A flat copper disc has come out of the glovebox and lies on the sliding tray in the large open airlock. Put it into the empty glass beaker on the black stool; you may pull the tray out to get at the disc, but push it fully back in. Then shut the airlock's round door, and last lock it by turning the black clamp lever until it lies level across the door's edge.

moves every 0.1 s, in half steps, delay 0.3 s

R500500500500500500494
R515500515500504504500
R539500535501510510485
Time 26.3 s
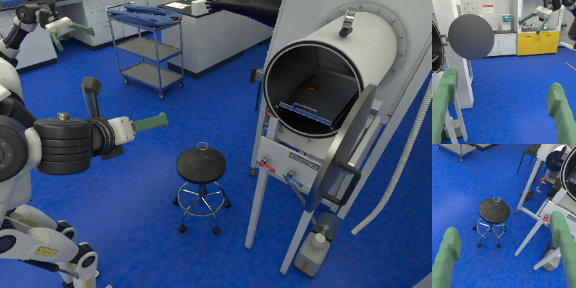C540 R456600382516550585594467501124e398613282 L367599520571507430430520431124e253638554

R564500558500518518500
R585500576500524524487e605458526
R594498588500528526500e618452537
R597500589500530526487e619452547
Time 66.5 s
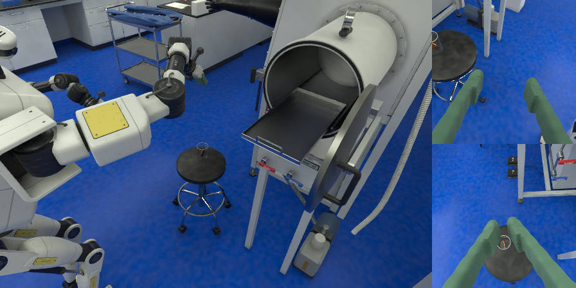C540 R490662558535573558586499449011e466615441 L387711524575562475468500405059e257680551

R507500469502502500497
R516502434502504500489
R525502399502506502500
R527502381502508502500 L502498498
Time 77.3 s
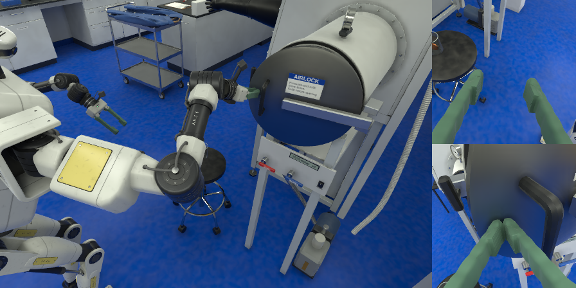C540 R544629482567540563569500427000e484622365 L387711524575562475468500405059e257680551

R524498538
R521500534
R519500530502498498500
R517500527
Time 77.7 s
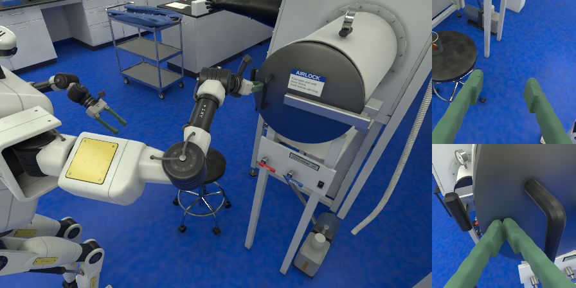C540 R550629494567537564569500428000e485623374 L387711524575562475468500405059e257680551

R516500525
R516498523
R512500519502500498500
R507500509
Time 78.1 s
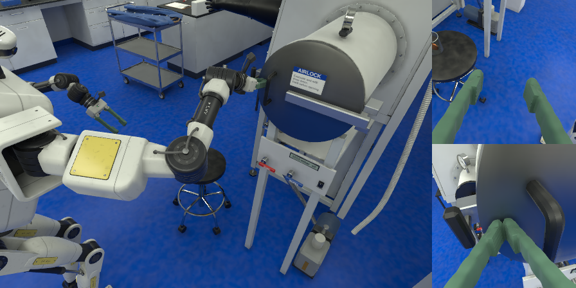C540 R554629500567537565570500429000e485623380 L387711524575561475468500405059e257680551

hold
hold
R494500499
R483498488500500500510
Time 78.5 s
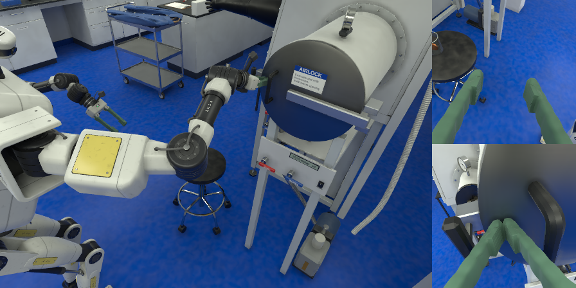C540 R555629502567536565570500428000e485624382 L387711524575561475468500405059e257680551

R469496473500500500506e497492470
R459492466502498500511
R455492474506496495500
R461494490511494489519
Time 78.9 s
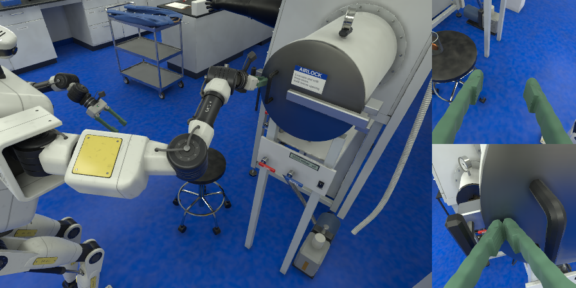C540 R553629501567535565570499428000e485623378 L387711524575561475468500405059e257680551

R469492507517492484500
R473492517520490482517
R476492518522490480500
R476492518524490480509
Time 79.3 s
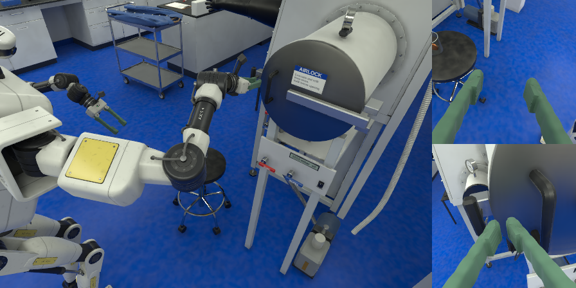C540 R543627497567525570572500431022e484626368 L387711524575561475468500405059e257680551

R479492516520490482500
R485494511515492485500
R490496505509496491500
hold
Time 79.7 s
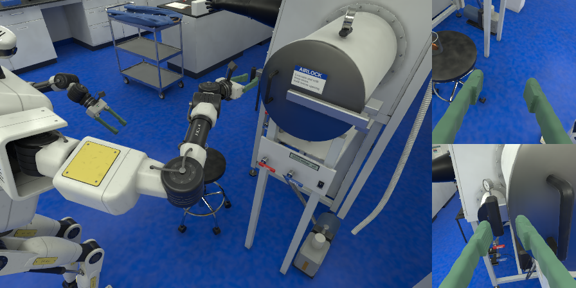C540 R538625501564506577577500436038e483632363 L387711524575561475468500405059e257680551

R500498500
hold
R502500502500500500497
R509500507
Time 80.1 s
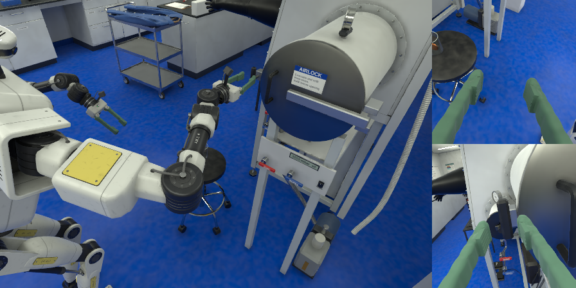C540 R537624501563500578578500437038e483633363 L387711524575561475468500405059e257680551

R513500515502500500495
R520500524
R525500530
R522500526
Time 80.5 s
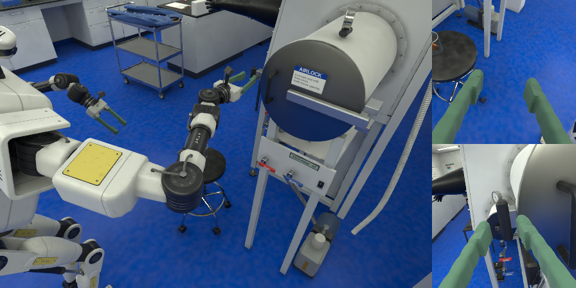C540 R539624503563500578578500437033e483634364 L387711524575561475468500405059e257680551

R516500519
R509498509
hold
hold
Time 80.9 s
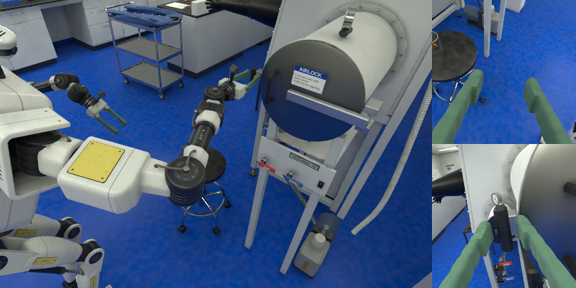C540 R543625508562500578578500438033e484635370 L387711524575561475468500405059e257680551

R500502500500500500467
R500502500
hold
hold
hold
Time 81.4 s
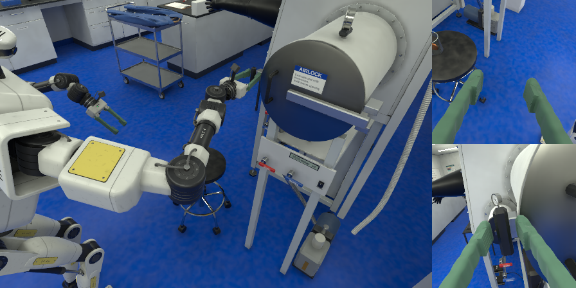C540 R544624508562500578578500438033e484635371 L387711524575561475468500405059e257680551

hold
hold
hold
R502500498511500513500
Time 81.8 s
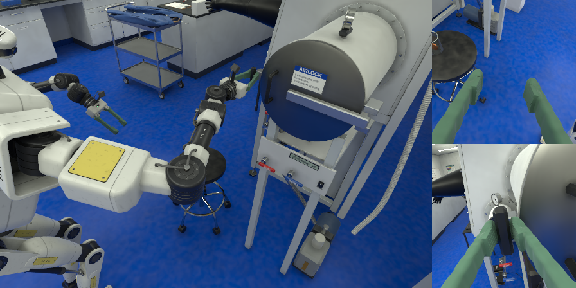C540 R544624509562500578578500438017e484635371 L387711524575561475468500405059e257680551

R506500495523500528500e500500496
R507502493534500541500
R509504491541500550500
R509506491543500554500
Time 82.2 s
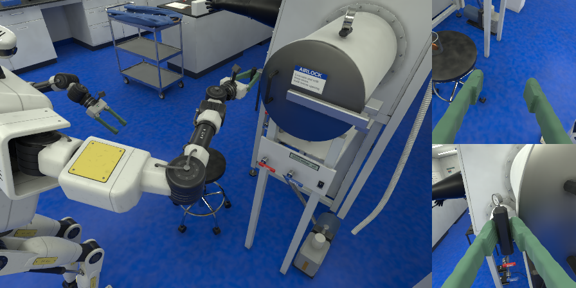C540 R544625508562499578578512438017e484635371 L387711524575561475468500405059e257680551

R509506491543500554500
R509508491543500554500
R507510493543500554500
R507512493543500554500e498514498
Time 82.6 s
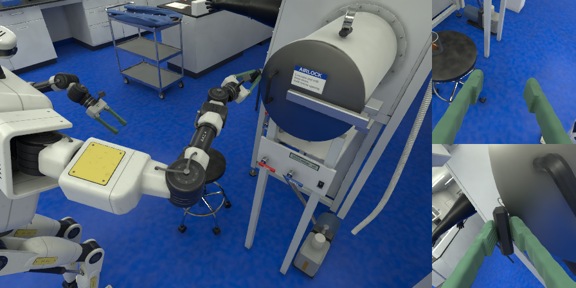C540 R546626506563499578561563452017e483639370 L387711524575561475468500405059e257680551

R505512493543500556500
R506514495543500556500
R504514496543500552500
R504512496536500545500
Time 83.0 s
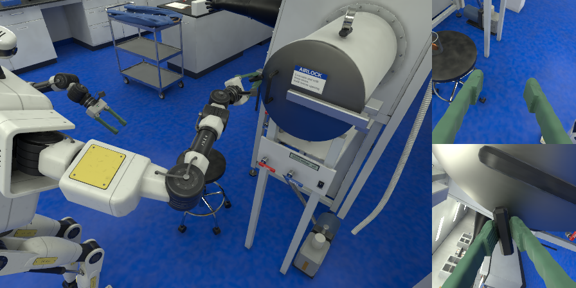C540 R547627506563499578533591474017e483642370 L387711524575561475468500405059e257680551

R504510498527500536500
R502506498516500521500
R502504498
hold
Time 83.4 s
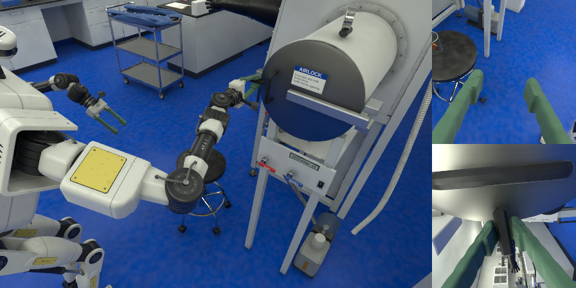C540 R548630505563499578501600500017e482647371 L387711524575561475468500405059e257680551

hold
R502504498502500504515
hold
hold
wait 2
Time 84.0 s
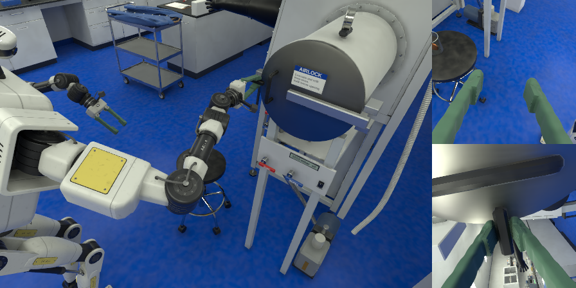C540 R548630505563499578499600502021e482647370 L387711524575561475468500405059e257680551

hold
R495500494500500500507
R486500481
R471498467496500498522
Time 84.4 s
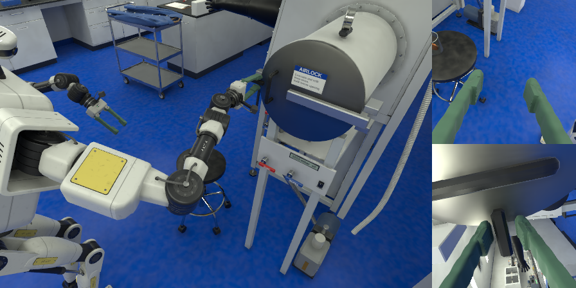C540 R548630505563500578497600503032e482647370 L387711524575561475468500405059e257680551

R456496456492500497500
R441492447484500495526e492464436
R431492446475500494500e492452440
R431492450471498493523e493452448
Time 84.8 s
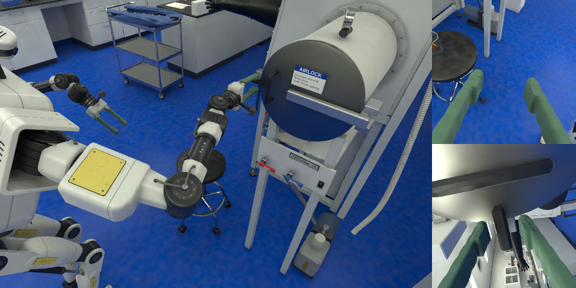C540 R544630500563501578498600501053e481645363 L387711524575561475468500405059e257680551

R442496459473498492500e495462464
R463496473482500496500
R485498489492500499500
R498500498
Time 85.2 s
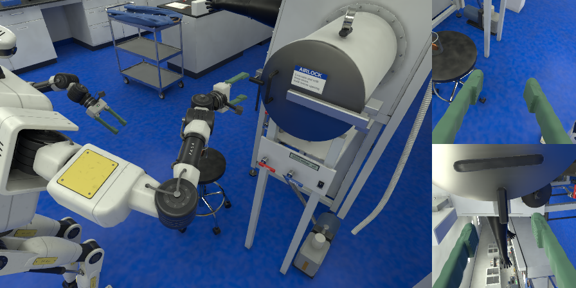C540 R528628488563511577504598482085e479636352 L387711524575561475468500405059e257680551

hold
hold
hold
hold
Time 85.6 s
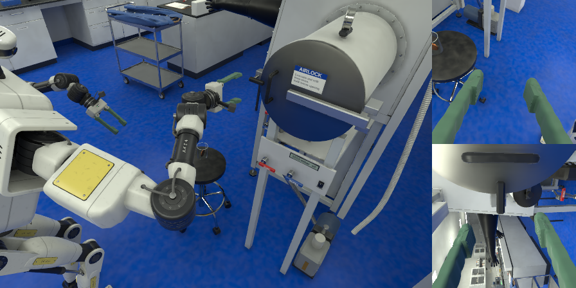C540 R526628486563514576505598478085e479635351 L387711524575561475468500405059e257680551

hold
hold
hold
hold
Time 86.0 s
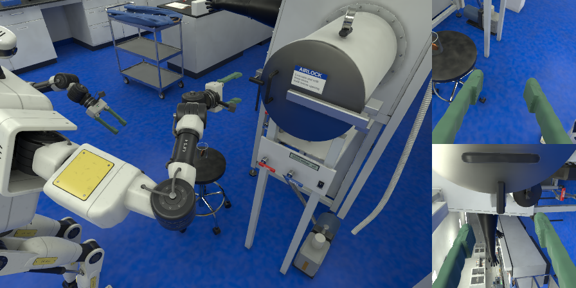C540 R526628486563514576505598478085e479635351 L387711524575561475468500405059e257680551

hold
hold
hold
hold
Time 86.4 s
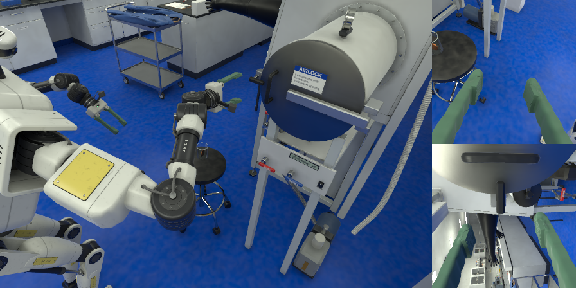C540 R526628486563514576505598478085e479635351 L387711524575561475468500405059e257680551

done
